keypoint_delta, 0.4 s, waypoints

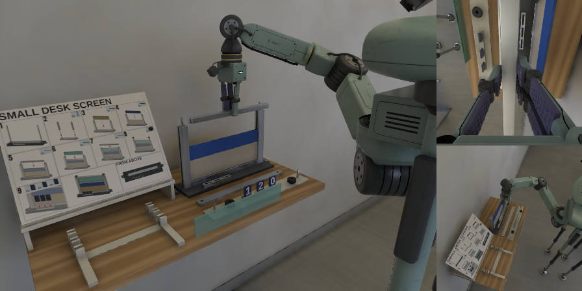R 37 231 964, -1 100 -1, -59 0 80, 19. Base. Camera 1310, -1 34 94, 100 3 0

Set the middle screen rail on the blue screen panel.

R490501575488501516511500486 B500500500
